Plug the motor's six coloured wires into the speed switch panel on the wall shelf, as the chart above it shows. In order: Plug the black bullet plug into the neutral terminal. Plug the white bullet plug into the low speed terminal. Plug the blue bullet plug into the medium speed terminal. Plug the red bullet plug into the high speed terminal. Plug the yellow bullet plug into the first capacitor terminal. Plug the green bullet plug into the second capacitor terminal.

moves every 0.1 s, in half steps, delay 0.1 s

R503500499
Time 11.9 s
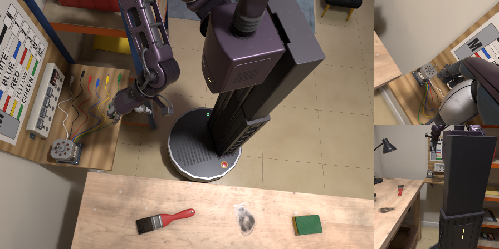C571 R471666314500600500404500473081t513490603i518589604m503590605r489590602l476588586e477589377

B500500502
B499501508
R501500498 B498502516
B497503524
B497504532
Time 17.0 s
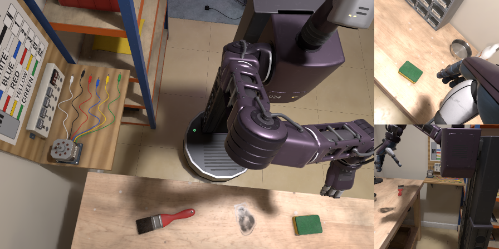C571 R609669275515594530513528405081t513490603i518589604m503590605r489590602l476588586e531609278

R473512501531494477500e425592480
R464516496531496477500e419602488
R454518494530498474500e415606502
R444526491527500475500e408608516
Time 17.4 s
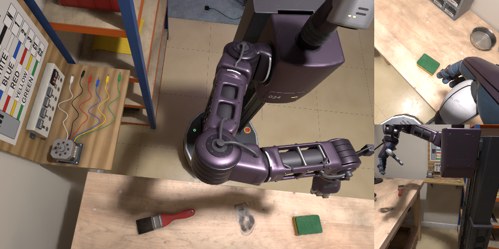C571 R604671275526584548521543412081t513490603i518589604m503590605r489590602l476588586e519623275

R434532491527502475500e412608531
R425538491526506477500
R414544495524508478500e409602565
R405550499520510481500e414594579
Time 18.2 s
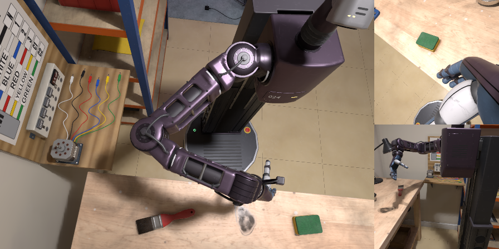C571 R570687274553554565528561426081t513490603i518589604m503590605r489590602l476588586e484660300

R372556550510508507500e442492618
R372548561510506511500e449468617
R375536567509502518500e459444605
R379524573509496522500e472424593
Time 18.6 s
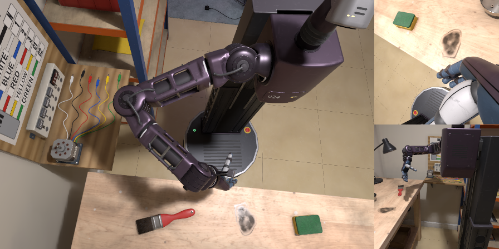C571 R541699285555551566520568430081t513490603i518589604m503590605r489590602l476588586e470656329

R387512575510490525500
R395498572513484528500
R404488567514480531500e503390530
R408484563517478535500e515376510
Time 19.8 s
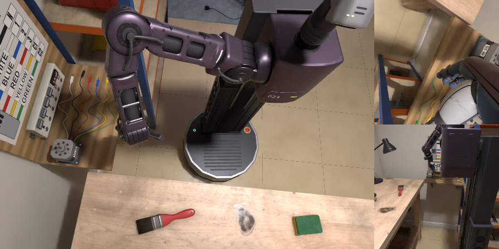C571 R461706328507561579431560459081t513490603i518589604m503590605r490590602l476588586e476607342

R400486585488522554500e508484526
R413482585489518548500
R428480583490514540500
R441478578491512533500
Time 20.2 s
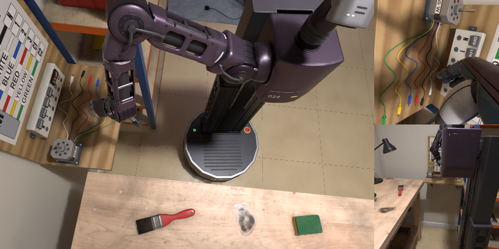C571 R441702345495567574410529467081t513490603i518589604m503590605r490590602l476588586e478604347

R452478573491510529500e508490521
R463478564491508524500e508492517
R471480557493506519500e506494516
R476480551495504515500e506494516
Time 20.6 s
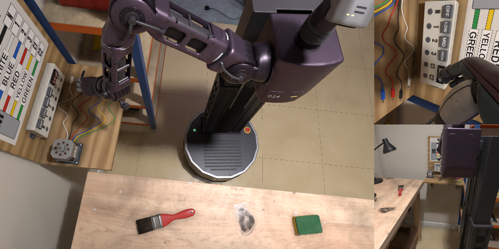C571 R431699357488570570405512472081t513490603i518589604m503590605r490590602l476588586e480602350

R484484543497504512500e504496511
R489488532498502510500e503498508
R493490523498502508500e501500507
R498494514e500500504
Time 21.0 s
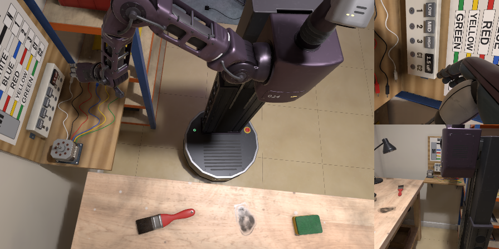C571 R427695366483571569403502474081t513490603i518589604m503590605r490590602l476588586e481600353

R501496507
hold
hold
hold
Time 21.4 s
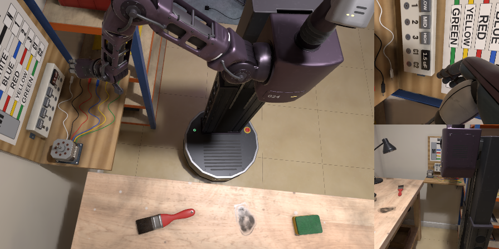C571 R426695369482571568403500475081t513490603i518589604m503590605r490590602l476588586e481600353

hold
R504498497
R504498495
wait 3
Rm500498500
Ri498500500m500484499r500491501l500498501
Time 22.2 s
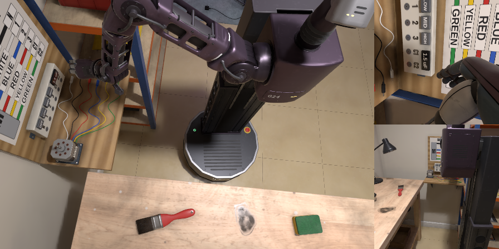C571 R427694368482571568403500475081t513490603i518589604m503590605r490590602l476588586e481600353

Ri497500500m500463488r500464495l502480506
Ri496500500m501453468r502446473l505455497
Ri497500500m502464463r502456456l506448473
Rm501484472l504466460
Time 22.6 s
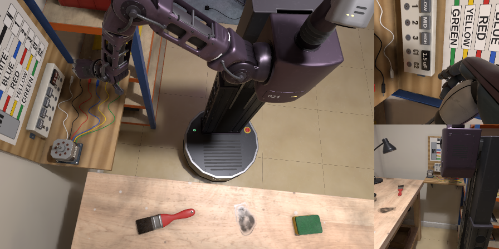C571 R427695368482571568403500475065t513490603i514589604m504545585r490543588l479555589e481600353

Ri499500500m501496488
Rm500499494l500500487
Rr500500498l501500498
R503504499m500500497r500500498l500500498
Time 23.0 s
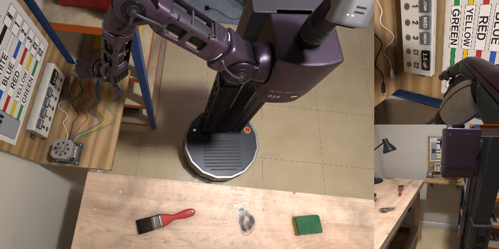C571 R427695368482571568403500475061t513489603i513589604m505537564r491533559l482532552e481600353

R503516499e498520499
R503534499r500500498e498536499
R504548497e496550498
R504554497e494554499
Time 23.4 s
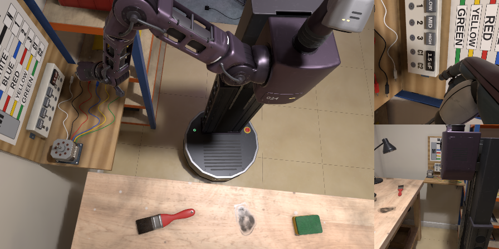C571 R427699368482571568403500475061t513489603i513589604m505537562r491533557l482532550e481603353

R503550499r500500499e496552500
R503544499e498548499
R503542499e498546499
R503542499e498546499
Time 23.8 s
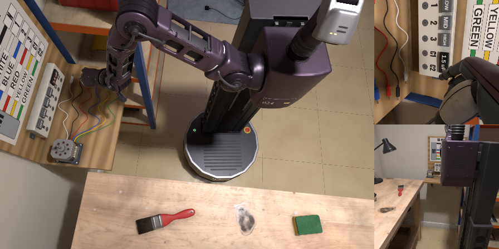C571 R427711368482571568403500475061t513489603i513589604m505537562r491533556l482532550e480616353

R503532499e503538499
R503518499e507524499
hold
hold
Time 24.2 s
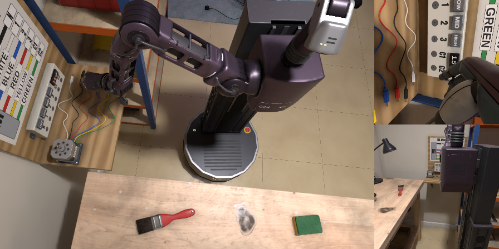C571 R427715368482571569403500475061t513489603i513589604m505537562r491533556l482532550e482621353

hold
hold
hold
R479518517508514502500t500508501i500493501
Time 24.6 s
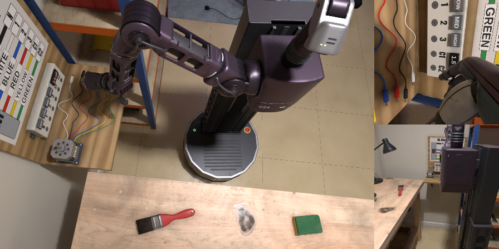C571 R427715368482571569403500475061t513489603i513589604m505537562r491533556l482532550e481621353

R454534536517528501500t500512501i500488501
R440546547522536501500t500514501i500488501
R439546549522536501500t500512500i500487500
R442548548520534500500t500512500i500487500
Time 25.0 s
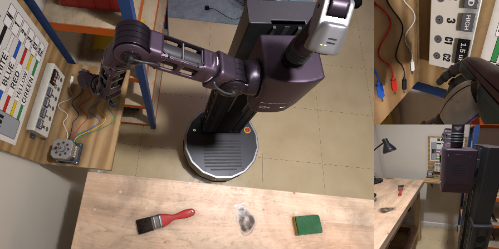C571 R417723377498561579400502496039t513504605i513575605m505537562r491533556l482532550e473635346

R445548547520532500500t500513500i500488500
R446554543517528501500t500512500i500488500
R448558540513522502500t500510500i500489500
R451562534511514501500t500508500i500495500
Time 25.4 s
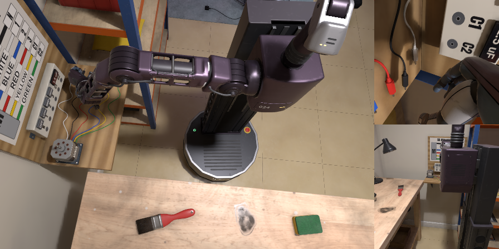C571 R407732385513553584401501515020t513516605i513561605m505537562r491533556l482532550e468651345

R456560528508510502500t500503500i500496500
R473540516t500503500
R489516504t501508498i501490498m500500499r500501499l500501499
Rt500502500i500499500m500499500l501500500
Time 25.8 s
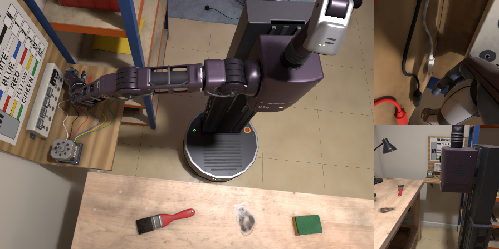C571 R399742390519550585402500521012t513522605i513556605m505537562r491533556l482532550e468676345

Ri499501500m500500501
Rm500500501
R504502502
R505508504501500498500
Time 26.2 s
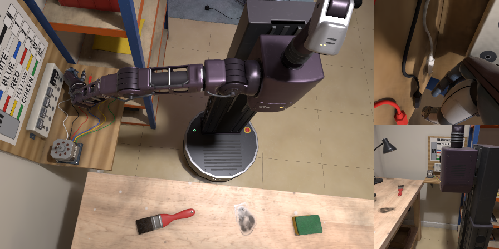C571 R399742390518550585402500521009t513524605i513555605m505537563r492534555l483532550e468677345

R506514505
R505518503
R504518500
R505516498
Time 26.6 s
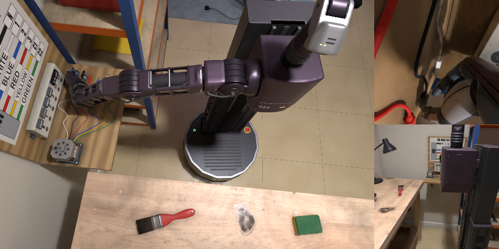C571 R399745391519549585402501521010t513524605i513555605m505537563r492534555l483532550e468681346

R505510498502500501500
hold
hold
hold
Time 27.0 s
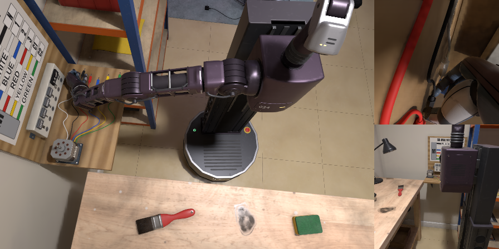C571 R399747391519549585402501521010t512524605i512555605m505537563r492534555l483532550e469685346

hold
R504498497t501506500i501496500
hold
R504500497t501506500i501495500
Rt500506500i500495500
Rt500505500i500494500
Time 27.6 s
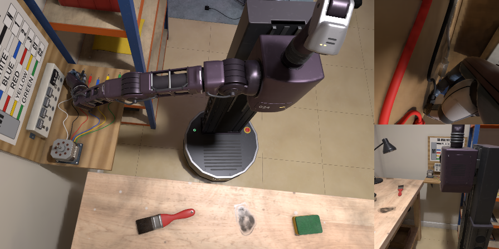C571 R399747391518549585402500521003t512529605i513553606m505537563r492534555l483532550e470685346

R504502497t500506500i501493500
Rt501504498i501494498m500500499
R504502500t501506497i501492497m500500497r500500498l500500498
hold
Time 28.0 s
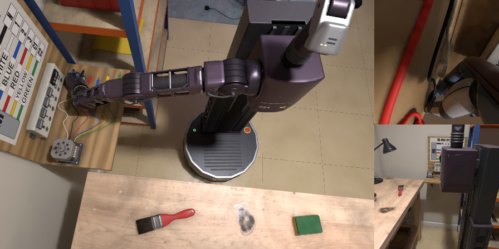C571 R399747391518549585402500521001t512531605i513552606m505537562r492534555l482532550e470686346

Rt501508498i502490497m500500497r500500497l500500498
Rm500500497l500500498
hold
Rm500500498r500501498l500501498
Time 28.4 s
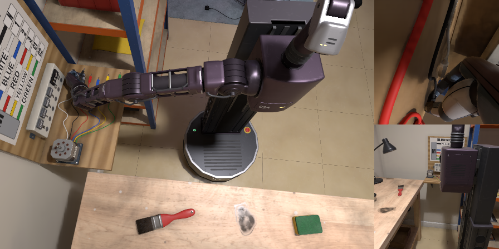C571 R399747391518548586402500521000t512532605i513552606m505537558r492534552l482533547e470686346

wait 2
R510502498t501511497i502486496m500500499r500500499l500501499
R514502498t502513496i503484495m500500498r500501498l500501498
R515502496
R515502496m500500498r500501498l500501498
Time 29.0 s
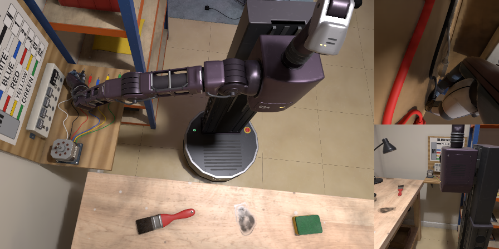C571 R400747391518548586402500521000t513533605i513552606m505537556r492535549l482534545e469683346

R512502497498500499500t501512496m500500498r500501498
hold
hold
Rm500501498
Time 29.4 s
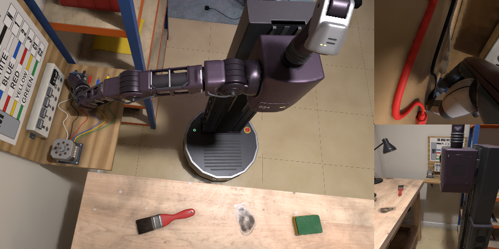C571 R401747391518549586402500520000t513533605i513552606m505537554r492536547l482535543e469681345

hold
Rt500506498i501491498m500500499
R507502499t500499500i500499500m500499501
R506502501t500498500i500502500
Rt500496500i500504500
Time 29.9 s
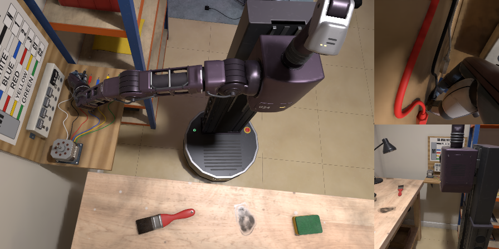C571 R401747391518549585402500521000t512532605i513553607m505537553r492536547l482535543e469681345

Rt500491500i500507499m500500502r500500501l500500501
R504500500t500490500i500507499m500500503r500500503l501498504
Rt501491499i500506499m500500503r500498505l500499503
Rt501494499i500504499m500500506r500499503l500498504
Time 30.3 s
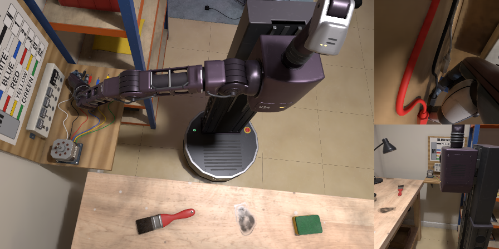C571 R401747391518549585402501521011t512524605i512557605m505537556r492536549l482534545e469681345

Rt501496499r500498503l500499503
Rt501506499i501496499m500500505r500499504l501499503
Rt503523494i503480495m500500501r500499502l501500501
Rt504534487i505470488m500500497r500500498l501501498
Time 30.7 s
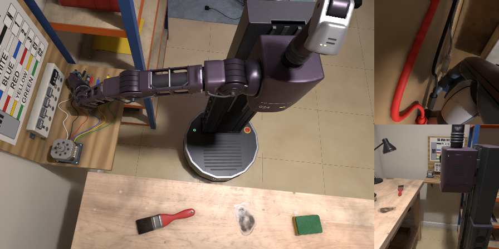C571 R401747391518549585402501521006t513527603i513555604m506537561r492534554l482533549e469681345

R504498497t502521492i503480493m500500497l501500498
Rt502509497i502491497m500500497l501500498
R504500497t501500500i500499500m500500497r500500498l500500498
Rt501497501i500502501r500500498
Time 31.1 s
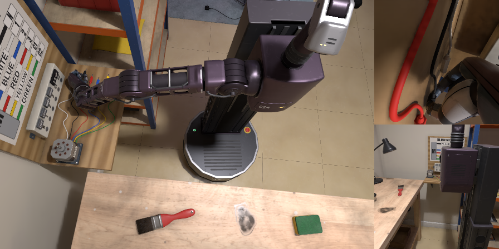C571 R401747391518549585402501521000t512531602i514551604m506537558r492534551l483533547e469681345

R504502497m500500497r500500498l500500498
Rt501501500i500499500r500501498l500501499
hold
Rr499501500
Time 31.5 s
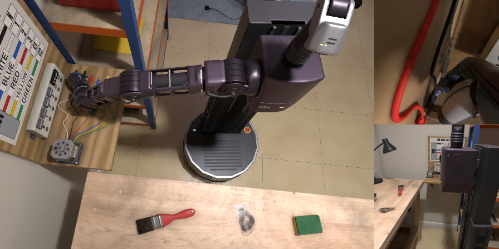C571 R401747391518549585402501521002t513530603i513552604m506537555r492535549l482534545e469681345

Rm500500501
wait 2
R504500500
R504500502t500501500i500499500
Rt500499500i500501500
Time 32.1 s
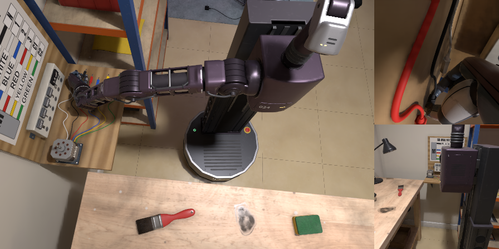C571 R401747391518549585402501521002t513530603i513552604m506537555r491535549l482534545e469681345

Ri500501500
hold
hold
Rt500501500m500500499
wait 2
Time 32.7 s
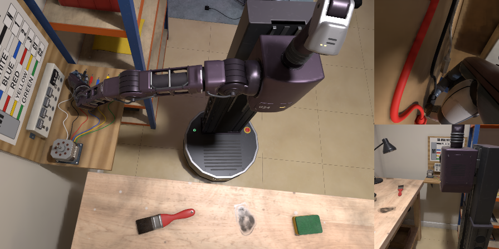C571 R401747391518549585402501521003t512529603i513552604m506537555r491535549l482534545e469681345

R503498499t500501501i500500501m499500508r500499506l500499505
R504498497t501500501i500501501m499500507
Rt501502500i501499500m500500503r500500502l500499502
Rm500500498r500500498l500500498
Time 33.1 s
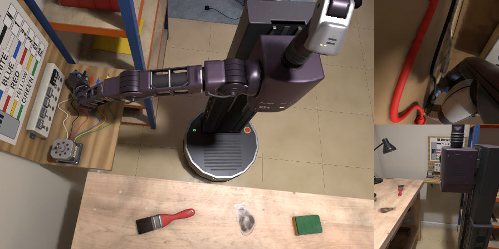C571 R401747391518549585402501521003t512529604i513553605m505536561r491534554l482533549e469681345

R503500499t501505499i501496499l501500498
Rm500500497r500500498l501501498
Rr500501498l501501498
R505502498t500503499m500500498
Rm500501498r500501498
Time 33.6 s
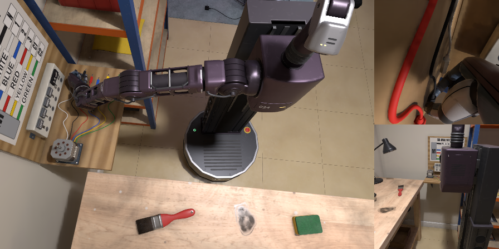C571 R401747391518549585402501521001t513531604i513552604m505536557r491534551l482534546e469681345

Rl500500499
hold
hold
R508502497t501507498i501492498
R512502497t501508498i501491498m500500499r500501499l500501499
